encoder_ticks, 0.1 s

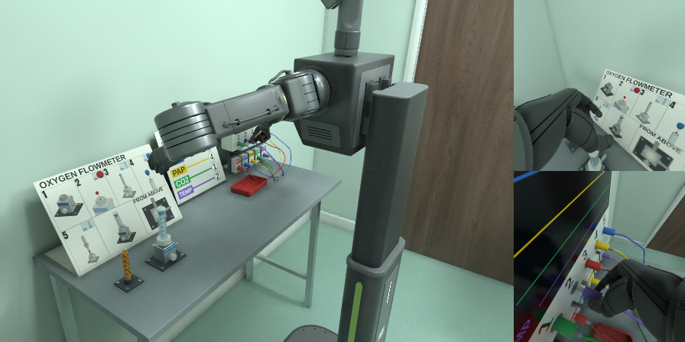R joints 33 38 -34 81 25 -74 126, 615 -332 169, 50 38 -78, 3 -91 -42, 5, tips 13 27 104, 13 52 105, 6 37 54, -9 35 49, -18 35 44. L joints 69 87 -95 142 14 -75 152, 435 330 311, 58 -27 -77, -42 -91 0, 21, tips 13 -16 104, 13 -63 106, 5 -36 62, -8 -34 55, -18 -33 50. Torso joints 885. Base. Camera -386 964 736, 55 -73 -40, -80 -61 1
2426,2480,1659,2964,2327,1201,3484,5,13,27,104,13,52,105,6,37,54,-9,35,49,-18,35,44,2831,3039,963,3665,2206,1192,3779,21,13,-16,104,13,-63,106,5,-36,62,-8,-34,55,-18,-33,50,885,0,0,2048

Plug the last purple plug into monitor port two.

2442,2468,1657,2939,2325,1206,3475,0,14,33,103,14,45,103,6,37,55,-9,35,49,-18,34,43,2831,3039,963,3665,2206,1192,3779,21,13,-16,104,13,-63,105,5,-37,62,-8,-34,55,-18,-33,50,885,0,0,2048
